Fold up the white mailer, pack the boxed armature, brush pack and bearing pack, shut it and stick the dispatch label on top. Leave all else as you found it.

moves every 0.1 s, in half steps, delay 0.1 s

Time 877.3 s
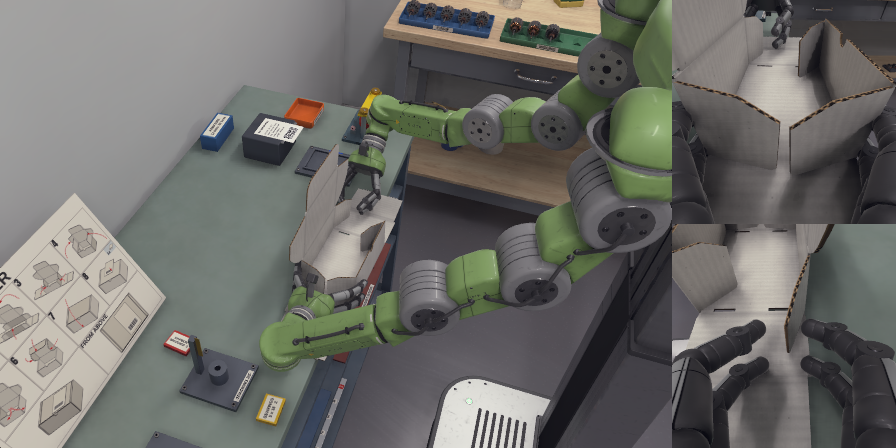C544 R517757528469556423407500537029t519478647i518523647m482523646r482478646e592694529 L504758468536529589593500462126t518574646i518425645m482425646r482574646e544695407

R517498479505500498500 Lt500488504i500519506m500520506r500480506
R519498483507500499500 Lt500486504i500522506m500523506r500477506
R519498483508500497500
R517498479508500497500 Li500520506
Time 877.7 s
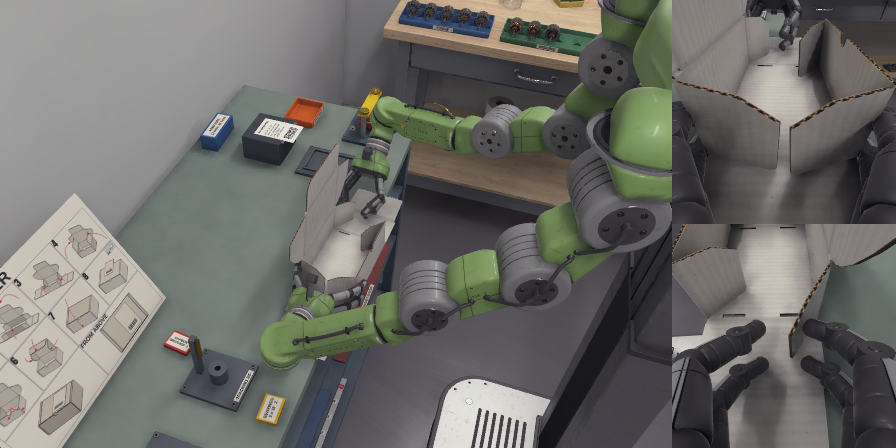C544 R521757524470561427407499538030t519478647i518524647m482523646r482478646e598697523 L504758468536529589592500462126t518573646i518426645m482426646r482574646e544695407

R514498476508500497500i500498499 Lt500487504m500521506r500478506
R511498477508500497500 Lt500488504i500517506m500519506r500479506
R509498476506500496500i500497499 Lt500489504r500480506
R507500470504498497500 Lt500489504i500516505m500518505r500481506
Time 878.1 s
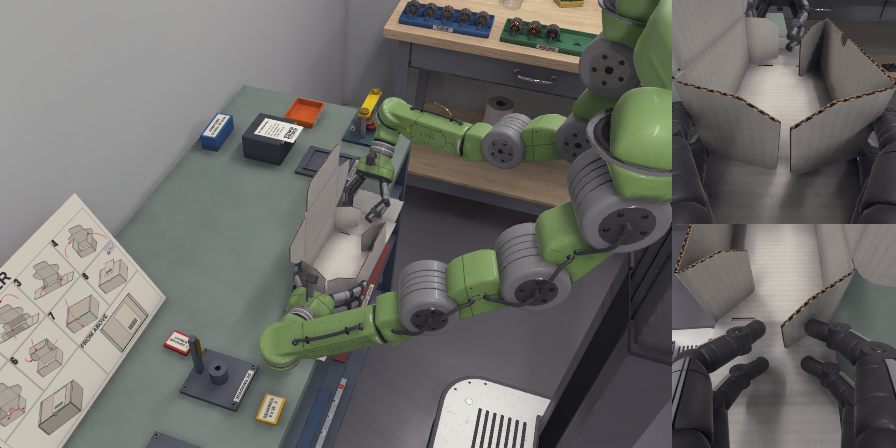C544 R523757519471566431408499538031t519478647i518525647m482523646r482478646e602699518 L504758468537529589592500462126t518574646i518425645m482426646r482574646e544695407

R500498467i500495500 Lr500480506
R495500460i500495500 Lt500487505i500519506m500520506r500478506
R490502455 Lt500486505r500477506
R487500456i500494500
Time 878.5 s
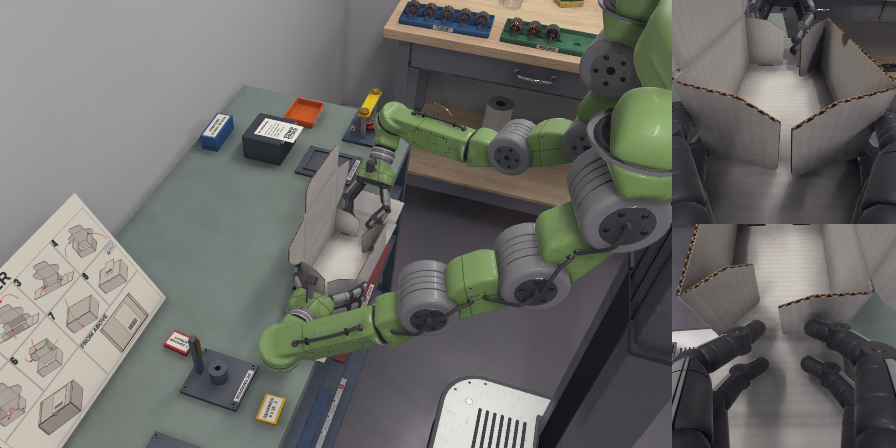C544 R522757513471567431408499538029t519478647i518523646m482523646r482478646e604700514 L504758468537528589592500462126t518575646i518425645m482426646r482574646e544695407

R487500458 Lt500485505i500521506m500522506r500475506
R488500461 Lt500484505i500523507m500524507
R489498466i500502502 Lr500475507
R489498473i500506502 Lm500525506r500476506
